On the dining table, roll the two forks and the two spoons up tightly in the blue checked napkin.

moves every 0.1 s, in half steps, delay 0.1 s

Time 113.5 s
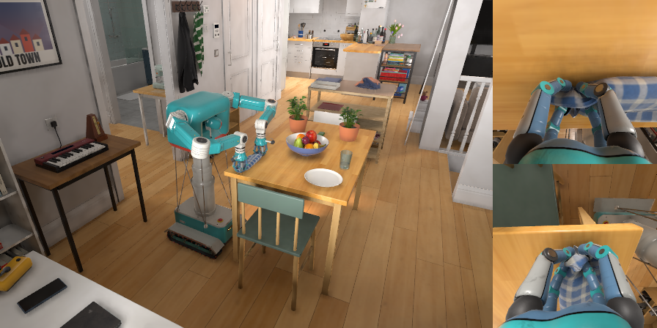C527 R494731676500600500473500596012t500491624i515500624m500517624r483500624e444669625 L527731731500600500527500404013t500512624i515500623m500485624r480500623e547668801

R500496500t500506499i494500499m500493499r507500499 L499496502t500493499i494500500m500506500r505500500
R499480497497500496500t500506499i493500499m500493499r508500499 L500482504498500495500t500493499i494500500m500507499r505500500
R497462496494500490500t500506500m500492499r508500499 L502464505494500490500t500493499i493500499m500508498r505500500
R500446496492500485500t500507499i494500499m500492498r509500498 L506448506491500486500t500493499i493500499m500508499r505500500
R505442496491500484500t500503498i493500499m500495498r510500498 L511442506491500484500t500497498i491500498m500508499r506500500
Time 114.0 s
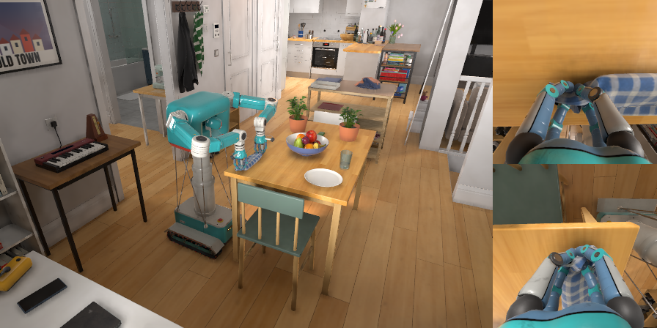C527 R495726675505600497473504596005t500495625i510500624m500514625r487500626e443667624 L528726732505600497527496404004t500507625i511500625m500490625r486500624e548665802

R511442492489500483500i492500500r506500497 L518442505492500482500i495500498m500510500r506500499
R518446492490500481500i491500501 L523444503490500481500r507500499
R527450492490500481500i489500499 L530450503490500481500m500505497r508500499e501466519
R534454491488500480500t500507497i490500494m500490496r512500495 L538456502491500479500e501466519
R543462491488500480500t500510495i485500489m500485493r518500492 L546464499489500478500r509500499
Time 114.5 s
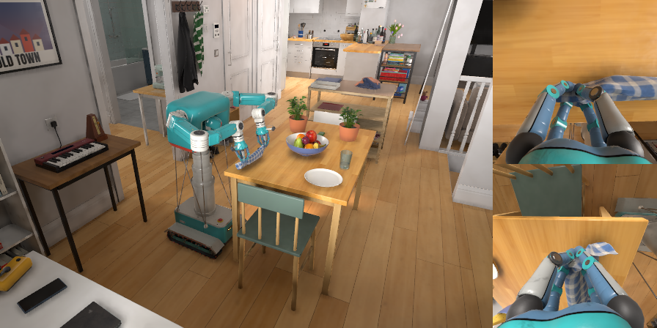C527 R501711673522597488475518595005t500495624i508500628m500514625r487500626e443658623 L535712732522597488525482405002t500508625i512500626m500492627r489500625e549656806

R546472490490500481500t500513493i481500485m500481490r522500489 L549470497488500480500t500493497i489500495m500513496r510500495
R545480492491500484500 L546478495491500484500t500489494i483500491m500519493r515500491
R538486493491500486500i482500488r521500488 L539486496494500486500t500486492i479500488m500523490r519500487
R522492496496500491500 L522492498496500491500r519500488
Lm500523489
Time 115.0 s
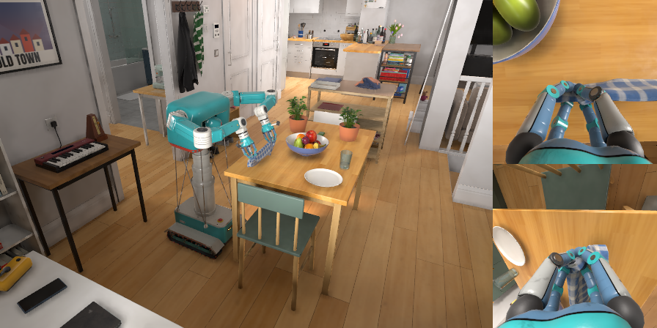C527 R513706670536591479479530593003t500496624i508500626m500512625r488500626e447656625 L547706730536591480521471407001t500507625i511500626m500493628r490500625e549652811

L499496502m500523488r518500489
Li480500489
hold
hold
hold
